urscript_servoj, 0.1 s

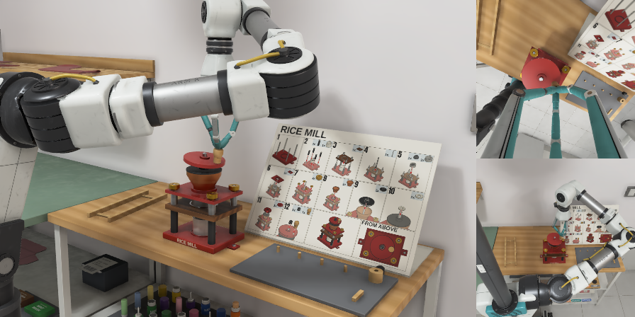R joints 114 66 -85 109 -74 109 -37, 421 -276 245, 1 0 -100, -11 -99 0, 0, tips 0 -3 199, 4 4 200, -5 4 199. Torso joints 318. Base. Camera -531 -906 471, 83 50 -22, 52 -85 2
servoj([1.9819, 1.1451, -1.4801, 1.9095, -1.2961, 1.8971, -0.6422])
rq_move(255)
set_thumb([0.000, -0.003, 0.199])
set_index([0.004, 0.004, 0.200])
set_middle([-0.005, 0.004, 0.199])
set_torso([0.318])
set_base([0.000, 0.000, 0.0000])

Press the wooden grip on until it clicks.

servoj([1.9823, 1.1368, -1.4817, 1.9029, -1.2924, 1.9041, -0.6395])
rq_move(243)
set_thumb([0.000, 0.008, 0.195])
set_index([-0.011, -0.006, 0.193])
set_middle([0.009, -0.005, 0.193])
